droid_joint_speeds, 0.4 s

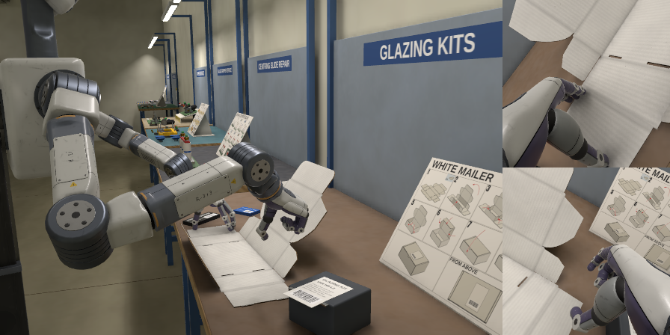R joints -18 50 27 111 69 -67 11, 443 -439 142, 4 33 -94, 100 -8 1, 43, tips 15 7 119, 15 87 121, 6 43 75, -10 40 66, -21 39 60. L joints 60 38 -95 103 33 -42 44, 504 57 15, 3 -2 -100, -76 65 -3, 96, tips 15 13 122, 21 -106 124, 4 -107 125, -13 -107 122, -28 -104 102. Torso joints 807. Base. Camera -102 -1285 480, 48 86 -18, 87 -49 -3

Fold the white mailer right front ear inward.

[-0.57, -0.63, 0.44, 0.33, -0.02, 0.16, 0.07, 0.50, 0.006, -0.008, 0.011, 0.000, 0.006, 0.008, 0.000, 0.000, 0.000, 0.000, 0.000, 0.000, 0.000, 0.000, 0.000, 0.00, 0.00, 0.00, 0.00, 0.00, 0.00, 0.00, 0.08, 0.000, 0.000, 0.000, 0.000, 0.000, 0.000, 0.000, 0.000, 0.000, 0.000, 0.000, 0.000, 0.000, 0.000, 0.000, 0.000, 0.000, 0.000, 0.000]
